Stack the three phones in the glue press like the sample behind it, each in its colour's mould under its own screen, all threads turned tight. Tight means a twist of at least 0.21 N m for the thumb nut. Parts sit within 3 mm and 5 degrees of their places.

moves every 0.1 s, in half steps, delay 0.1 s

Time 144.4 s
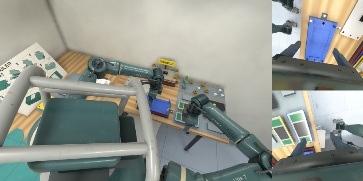C551 R578679338499600499468499405080e607615271 L529673377500600501535499594110e456602369

R528544564 L395466511497506501500
R517536545502500501500 L391484511499506502500
R509518525 L390492513499506502500
R504506509500500500500 L390494513499506502500
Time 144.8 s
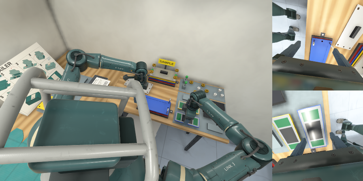C551 R584689351498600499468498405080e604618282 L507667379500600501539499592110e434596372

L390496513499506502500
L390496513500504500500e395500481
L390496513500504500500e394506474
L390496513499506502500e399510468
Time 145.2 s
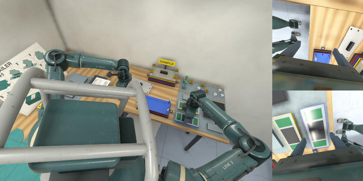C551 R584690352498600499468498405080e603619283 L487666381500600501542499591110e411596370

L390496513499506502500e402516463
L392496514499506502500e403520456
L390496513499506502500e410524451
L390496513499504502500
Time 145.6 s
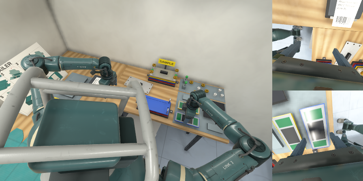C551 R584690352498600499468498405080e603619283 L464665384500600501546499589110e389599363

L394494513500504500500
L400496511500504500500
L418498509499504502500
L443498506499504502500
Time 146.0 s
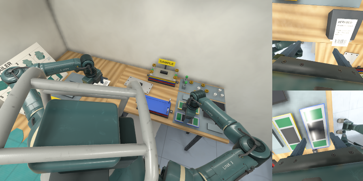C551 R584690352498600499468498405080e603619283 L439664387500600500549499587110e372607351

L470498505
hold
L500500500
hold
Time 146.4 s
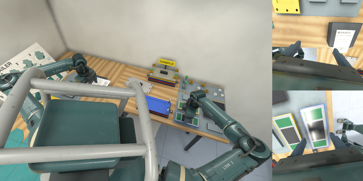C551 R584690352498600499468498405080e603619283 L431663388500600500551500586110e368610346

hold
hold
R498508499502502501500
R496516498502504501500
R499520497502504501500
